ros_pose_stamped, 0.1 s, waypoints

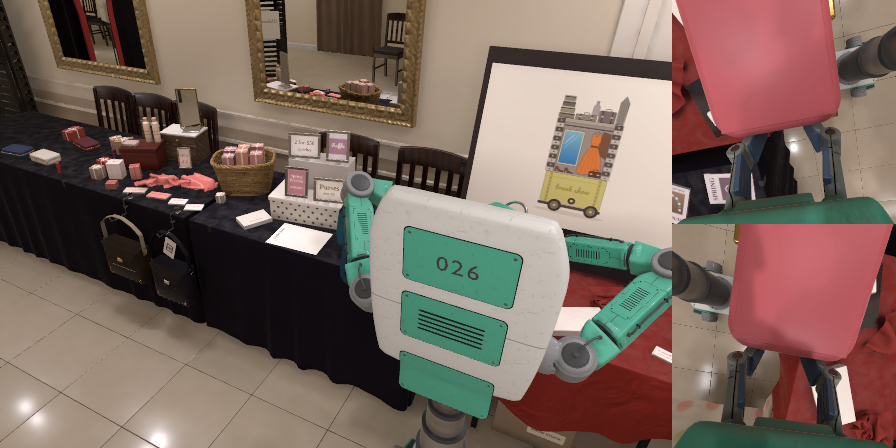R 402 -104 267, 0 27 -96, 100 0 0, 45. L 403 102 267, 0 -27 -96, -100 0 0, 44. Base. Camera -1056 -181 1345, 75 41 -52, 47 -88 -1
right_pose: {position: {x: 0.4015, y: -0.1041, z: 0.2671}, orientation: {x: -0.702, y: -0.699, z: -0.099, w: 0.097}}
right_gripper: {position: 0.0445}
left_pose: {position: {x: 0.4028, y: 0.1020, z: 0.2674}, orientation: {x: 0.700, y: -0.701, z: 0.096, w: 0.095}}
left_gripper: {position: 0.0440}
base: {forward: 0.0000, left: 0.0000, turn_left: 0.000}

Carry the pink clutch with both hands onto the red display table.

right_pose: {position: {x: 0.4006, y: -0.1004, z: 0.2683}, orientation: {x: -0.697, y: -0.703, z: -0.101, w: 0.098}}
right_gripper: {position: 0.0443}
left_pose: {position: {x: 0.4026, y: 0.0995, z: 0.2690}, orientation: {x: 0.704, y: -0.696, z: 0.099, w: 0.100}}
left_gripper: {position: 0.0428}
base: {forward: 0.0001, left: -0.0001, turn_left: 0.000}
